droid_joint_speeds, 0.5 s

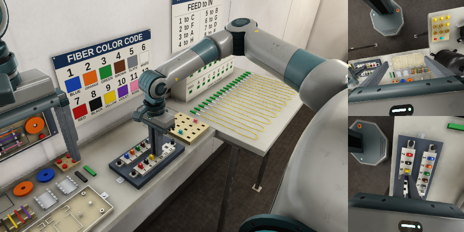R joints 96 31 -107 110 -90 75 -13, 554 -118 49, 0 0 -100, 100 2 0, 11. L joints 125 53 -97 122 119 -96 69, 452 260 317, 0 0 -100, 0 100 0, 128. Torso joints 746. Base. Camera 98 319 627, 54 -63 -56, -76 -65 0

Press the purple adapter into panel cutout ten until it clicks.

[0.03, 0.01, 0.02, 0.01, 0.03, 0.03, -0.01, 1.00, 0.00, 0.00, 0.00, -0.01, 0.00, 0.00, 0.00, 0.00, -0.001, 0.000, 0.000, 0.000]
